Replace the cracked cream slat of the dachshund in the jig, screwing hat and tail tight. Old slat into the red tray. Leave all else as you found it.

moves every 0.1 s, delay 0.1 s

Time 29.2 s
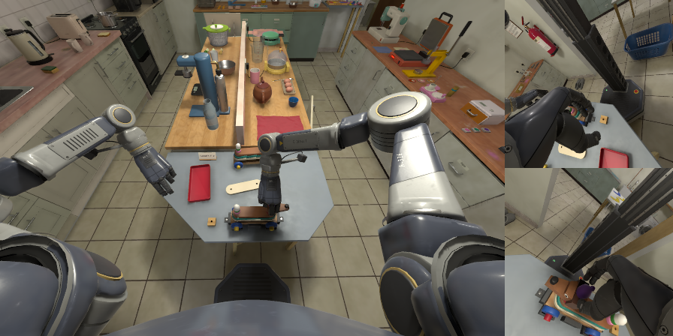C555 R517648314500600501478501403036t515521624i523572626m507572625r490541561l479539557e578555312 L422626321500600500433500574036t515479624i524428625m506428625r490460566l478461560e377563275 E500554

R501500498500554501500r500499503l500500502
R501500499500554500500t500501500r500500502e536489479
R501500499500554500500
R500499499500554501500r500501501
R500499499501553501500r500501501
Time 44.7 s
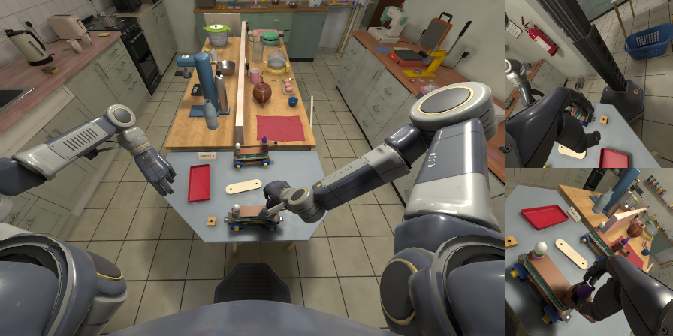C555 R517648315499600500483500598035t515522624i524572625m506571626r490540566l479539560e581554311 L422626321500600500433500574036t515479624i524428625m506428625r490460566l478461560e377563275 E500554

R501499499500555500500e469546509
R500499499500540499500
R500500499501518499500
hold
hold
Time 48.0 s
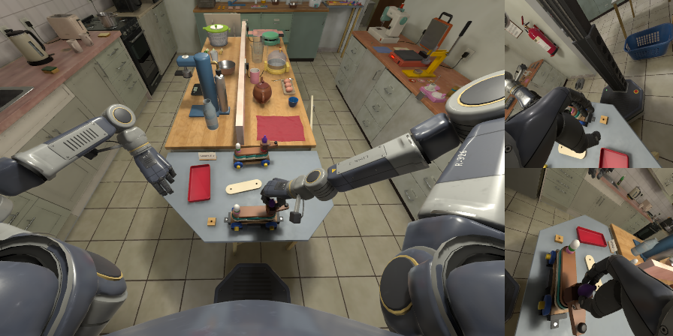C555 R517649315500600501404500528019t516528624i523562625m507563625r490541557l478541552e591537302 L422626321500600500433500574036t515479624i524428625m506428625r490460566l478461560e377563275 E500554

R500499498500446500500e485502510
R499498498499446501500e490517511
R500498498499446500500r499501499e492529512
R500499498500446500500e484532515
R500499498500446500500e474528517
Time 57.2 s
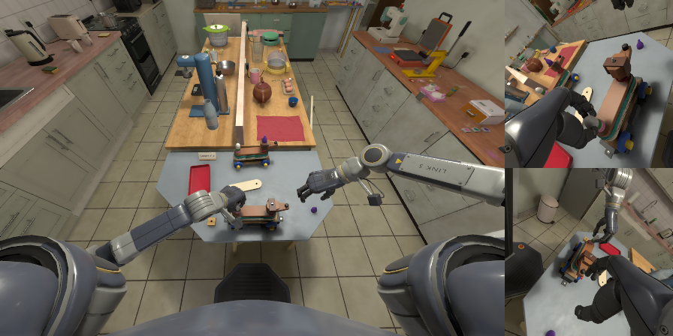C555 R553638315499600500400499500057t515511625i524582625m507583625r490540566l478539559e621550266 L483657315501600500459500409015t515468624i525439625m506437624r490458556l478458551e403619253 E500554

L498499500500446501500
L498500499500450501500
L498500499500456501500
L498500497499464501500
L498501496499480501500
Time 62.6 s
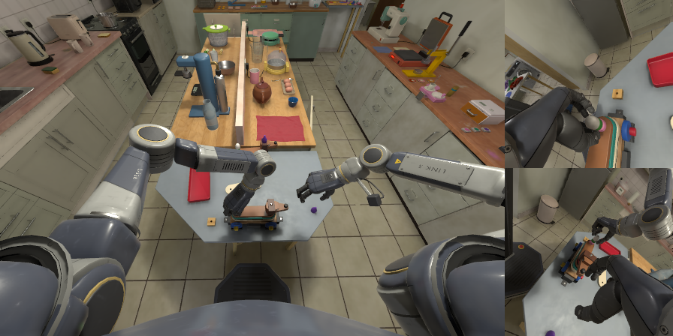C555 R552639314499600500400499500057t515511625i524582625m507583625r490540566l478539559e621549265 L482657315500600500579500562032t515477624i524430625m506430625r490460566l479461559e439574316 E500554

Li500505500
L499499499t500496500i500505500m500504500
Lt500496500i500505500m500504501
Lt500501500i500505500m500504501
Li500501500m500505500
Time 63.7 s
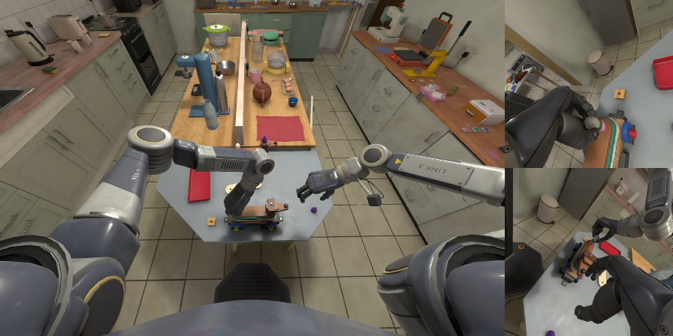C555 R552639315499600500400499500057t515511625i524582625m507583625r490540566l478539559e620550266 L482657315500600500562500578017t515471624i524439625m506439625r490460564l479461557e433576315 E500554

L499499499500446500500t501491498m500505498r500500497e463512488
L499499499500445500500l500500498
L499499499501446500500t502489497r500500497l500500498e455511479
L499499499501446499500t502487497i499507498m500506498l500499498
L499500499500446499500t502486496m500507497r500499497l500499498e453509469
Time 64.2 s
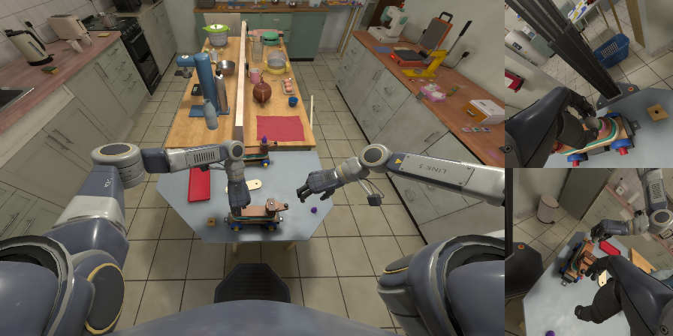C555 R552638314499600500400499500057t515511625i524582625m507583625r490540566l478539559e621549265 L482657315499600500465499594017t515471624i524439625m506439625r490460560l479461554e410583305 E500554

L499500499500445500500l500499498
L499499499500446500500i498508497e460503465
L499499500501450500500r500499499l500499499
L498500500501453500500
L498500499501457500500
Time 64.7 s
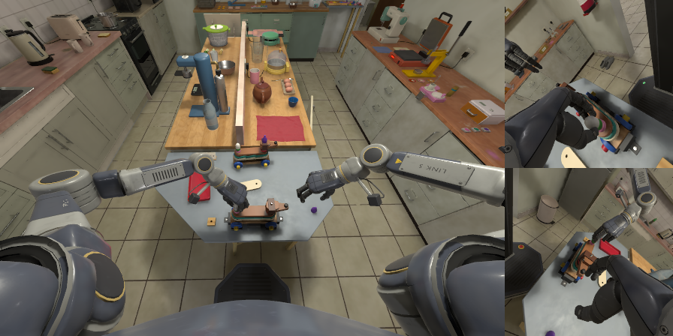C555 R552638315499600500400499500057t515511625i524582625m507583625r490540566l478539559e621549266 L482657315499600500402499521017t515470624i524439625m506439625r490459557l478459551e391584288 E500554

L499500498501461500500r499499499l500499499e486507477
L499500498501464500500e492523471
L499500498500463500500
L499500499500461500500
L499499499501459500500
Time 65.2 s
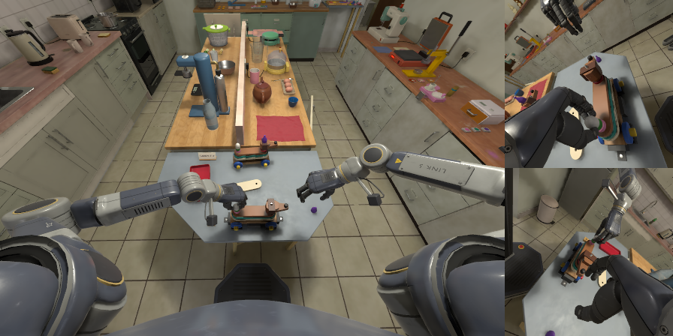C555 R552638315499600500400499500057t515511625i524582625m507583625r490540566l478539559e621549266 L482657315500600499413500450017t515470624i524439625m506439625r490458556l478458551e388599271 E500554

L499500499501454501500
L499500500500449501500
L499499501500446501500e556545474
L498499500501446501500
L498499500501456501500
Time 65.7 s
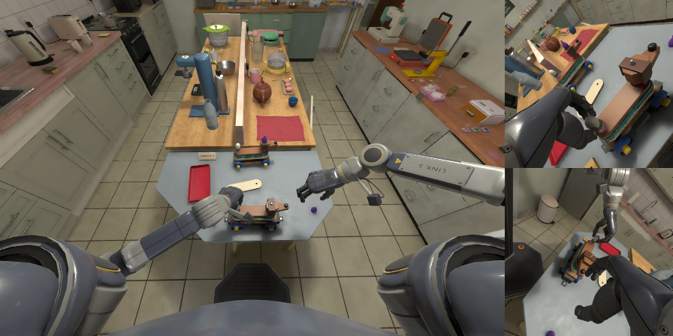C555 R552638315499600500400499500057t515511625i524582625m507583625r490540566l478539559e621549266 L482657316501600500488500401017t515470624i524439625m506439625r490458556l478458550e414625251 E500554

L499499500500467501500t501489497i499508498m500505498r500499500
L499499499500472500500t501490498i499507498m500504499e548513485
L499499498501474500500t501491498i499506498
L498499498500484501500
L498500498500494501500
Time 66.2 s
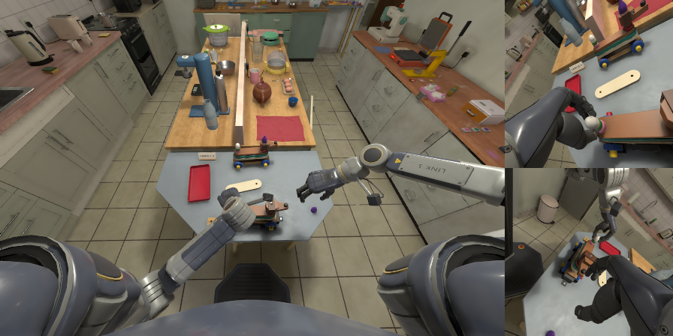C555 R552638315499600500400499500057t515511625i524582625m507583625r490540566l478539559e621549266 L482657315501600500546500411017t515471624i524440625m506439625r490457556l478458550e440632240 E500554

hold
L499499499
hold
hold
Lt501492498i499504499m500503499
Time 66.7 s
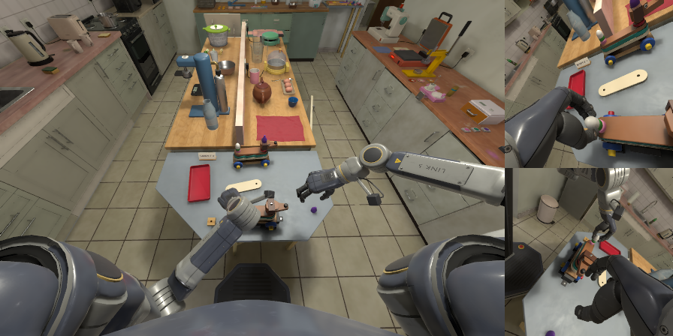C555 R552638315499600500400499500057t515511625i524582625m507583625r490540566l478539559e621549266 L482657315500600500548500412017t515471624i524440625m506439625r490457556l478458550e441632240 E500554

Lt500497500i500502500m500501500
Lt500501500i500499500m500499500
L499499499500502499500t500502500i500498500m500498500
L499499500500512499500t500503500i500497500m500497500
L499499500500523500500t500504500i500496500m500496500e450493526
L498500499500527500500t500505500i500493500m500492500r500500503l500501501e452489520
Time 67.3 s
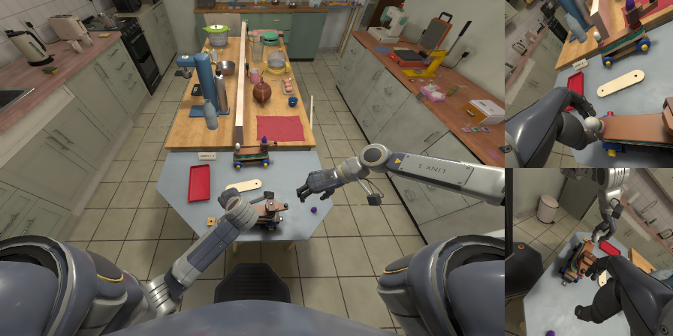C555 R552638315499600500400499500057t515511625i524582625m507583625r490540566l478539559e620549266 L482656316500600501537501407023t515475625i524437626m506436626r490457556l478458550e428631247 E500554

L498501498500530500500i500494500r500502506l501502505
L499500498500540500500t500501500r500501504l500502504e442474520
L500499498500550500500t500499500i500498500m500499500r500502506l501501506
L499500498499554500500
L500500498499553499500l501501504
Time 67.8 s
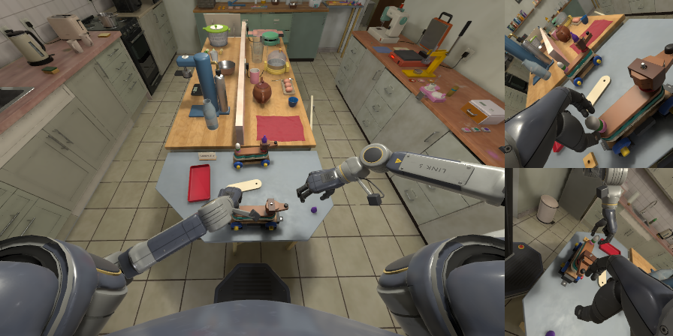C555 R552638315499600500400499500057t515511625i524582625m507583625r490540566l478539559e621549266 L482657315499600500463500407034t515478625i524430626m506429626r490459563l478460556e398614260 E500554

L500499500500547499500r500500502l500500502
L500498500500542499500
L501498500500538499500r500500501l500500501
L501498501500535498500
L500498501500532499500
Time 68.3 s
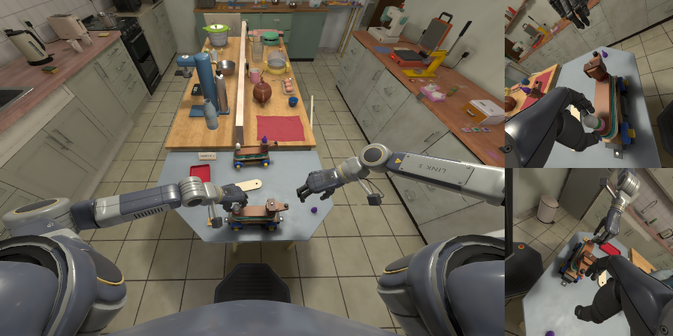C555 R552638315499600500400499500057t515511625i524582625m507583625r490540566l478539559e621549266 L482657314499600499406499465033t515477625i524430626m506429626r490460566l478461559e387580285 E500554

L500498502501531499500e510485520
L501499500501535499500e511517505
L501499498500540499500
L500499497499545500500
L500499498500550500500
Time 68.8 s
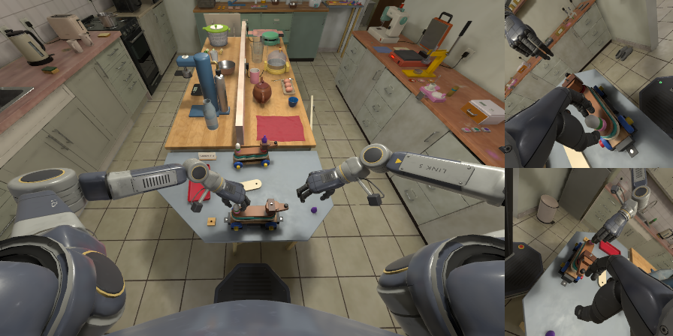C555 R553638315499600500400499500057t515511625i524582625m507583625r490540566l478539559e621549266 L482657315499600500405499531033t515477625i524430626m506429626r490460566l478461560e395582294 E500554

L501500499500553499500e540501533
L500500499500555500500
L500499499500555500500e549490533
L499499499500555500500
L499500498501554500500e546488522
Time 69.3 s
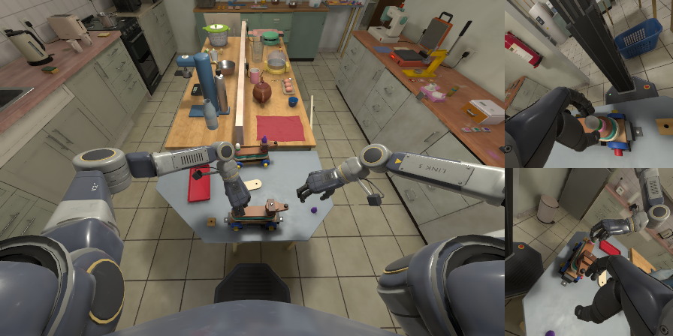C555 R552638314499600500400499500057t515511625i524582625m507583625r490540566l478539559e621549265 L482657315500600500476500597033t515477625i524430626m506429626r490460566l478461560e418580310 E500554

L498500498501554500500e545483519
L498500499501555501500e544482515
L499499500500554501500
L499499499500545500500e528489506
L499500499500524500500
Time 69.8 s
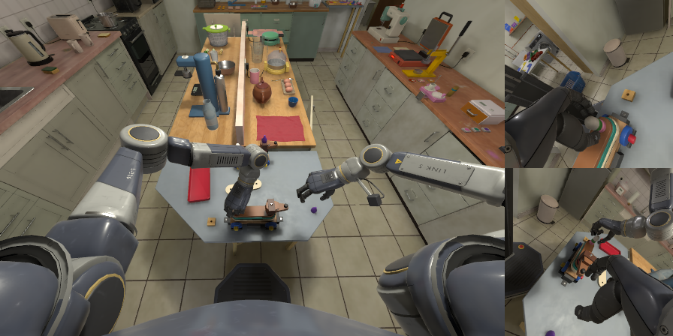C555 R552638314499600500400499500057t515511625i524582625m507583625r490540566l478539559e620549265 L482657315500600500570500571033t515477625i524430626m506429626r490460566l478461560e439572317 E500554

L498500499500507500500
L498500499
hold
Lt500494500i500506500m500506500
hold
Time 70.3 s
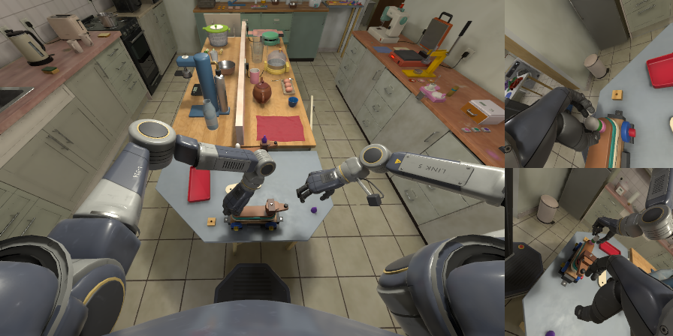C555 R552638314499600500400499500057t515511625i524582625m507583625r490540566l478539559e621549265 L482657315500600500579500561033t515477625i524430626m506429626r490460566l478461560e440571317 E500554

L500500499t500494500i500506500m500506500
Lt500495500i500506500m500506500
Lt500500499i500506500m500506500
Li500506499m500501499
Lt500493498i499502499m500503498
